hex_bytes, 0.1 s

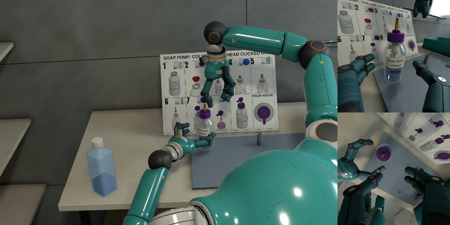R 105 763 1469, 1 100 5, 80 -4 60, 48, tips 0 -33 145, 12 32 146, -12 32 147. L 36 874 1455, 54 10 84, 84 0 -54, 83, tips 0 51 145, 12 -50 147, -12 -50 147. Base. Camera 1768, -4 48 88, 100 7 0

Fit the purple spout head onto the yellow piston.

7118A88577ED8258D09E4800800800800800800800800800839802739800800800551800800800800800800800800800800800800
